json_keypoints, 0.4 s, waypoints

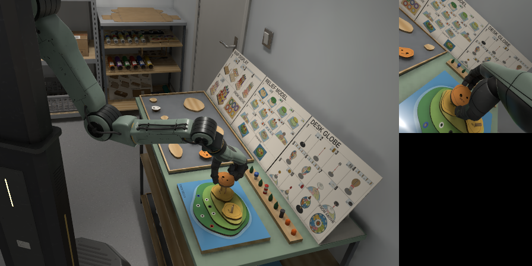R 123 -616 125, 0 1 -100, 63 -78 0, 56, tips 19 17 149, 31 92 150, 8 92 150, -13 51 68. Base. Camera -837 -657 904, 83 13 -54, 21 -97 8
{"arm": {"points": [122.9, -616.8, 245.5, 99.3, -586.2, 125.6, 146.9, -645.6, 125.3], "thumb": [19.4, 16.6, 148.7], "index": [30.8, 91.6, 150.1], "middle": [7.9, 92.0, 150.0], "ring": [-13.5, 50.7, 67.5]}, "base": [0.0, 0.0, 0.000]}

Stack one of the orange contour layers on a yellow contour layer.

{"arm": {"points": [123.8, -616.9, 234.2, 105.3, -591.7, 114.4, 142.8, -640.6, 114.1], "thumb": [20.5, 36.0, 146.7], "index": [29.8, 82.4, 149.0], "middle": [8.0, 81.9, 147.7], "ring": [-13.5, 50.8, 67.4]}}
